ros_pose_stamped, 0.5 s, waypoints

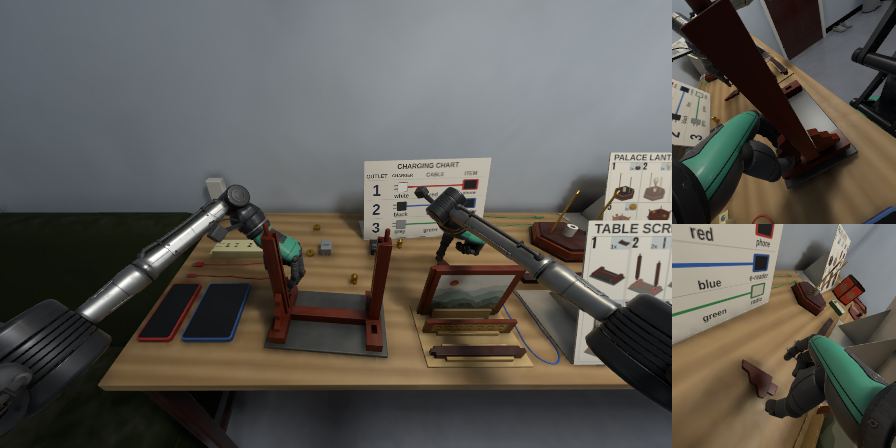R 629 -327 875, 4 -1 -100, 35 -94 2, 47, tips 15 4 124, 15 89 126, 6 43 74, -10 40 66, -21 39 60. L 511 118 889, -19 2 -98, 11 99 -1, 7, tips 15 -35 124, 24 -56 125, 7 -56 126, -10 -42 56, -22 -42 51. Base. Head 0 30. Camera 137 0 1334, 81 0 -59, 0 -100 0
right_pose: {position: {x: 0.6292, y: -0.3269, z: 0.8747}, orientation: {x: 0.984, y: 0.178, z: 0.020, w: 0.007}}
right_gripper: {position: 0.0467}
right_thumb: {thumb_x: 0.0152, thumb_y: 0.0044, thumb_z: 0.1244}
right_index: {index_x: 0.0147, index_y: 0.0889, index_z: 0.1255}
right_middle: {middle_x: 0.0065, middle_y: 0.0433, middle_z: 0.0739}
right_ring: {ring_x: -0.0101, ring_y: 0.0399, ring_z: 0.0660}
right_little: {little_x: -0.0213, little_y: 0.0388, little_z: 0.0597}
left_pose: {position: {x: 0.5106, y: 0.1184, z: 0.8894}, orientation: {x: -0.055, y: -0.994, z: -0.003, w: 0.098}}
left_gripper: {position: 0.0068}
left_thumb: {thumb_x: 0.0154, thumb_y: -0.0346, thumb_z: 0.1238}
left_index: {index_x: 0.0239, index_y: -0.0564, index_z: 0.1251}
left_middle: {middle_x: 0.0066, middle_y: -0.0563, middle_z: 0.1258}
left_ring: {ring_x: -0.0103, ring_y: -0.0420, ring_z: 0.0561}
left_little: {little_x: -0.0217, little_y: -0.0417, little_z: 0.0512}
base: {forward: 0.0000, left: 0.0000, turn_left: 0.000}
head: {pan: 0.000, tilt: 0.524}

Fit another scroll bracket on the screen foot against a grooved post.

right_pose: {position: {x: 0.6290, y: -0.3268, z: 0.8749}, orientation: {x: 0.984, y: 0.178, z: 0.020, w: 0.007}}
right_thumb: {thumb_x: 0.0151, thumb_y: 0.0045, thumb_z: 0.1244}
right_index: {index_x: 0.0148, index_y: 0.0891, index_z: 0.1255}
right_middle: {middle_x: 0.0065, middle_y: 0.0435, middle_z: 0.0736}
right_ring: {ring_x: -0.0103, ring_y: 0.0404, ring_z: 0.0659}
right_little: {little_x: -0.0210, little_y: 0.0387, little_z: 0.0598}
left_pose: {position: {x: 0.5082, y: 0.1175, z: 0.8827}, orientation: {x: -0.057, y: -0.993, z: -0.003, w: 0.099}}
left_gripper: {position: 0.0000}
left_thumb: {thumb_x: 0.0162, thumb_y: -0.0518, thumb_z: 0.1177}
left_index: {index_x: 0.0220, index_y: -0.0487, index_z: 0.1218}
left_middle: {middle_x: 0.0054, middle_y: -0.0459, middle_z: 0.1215}
left_ring: {ring_x: -0.0101, ring_y: -0.0419, ring_z: 0.0564}
left_little: {little_x: -0.0212, little_y: -0.0417, little_z: 0.0512}
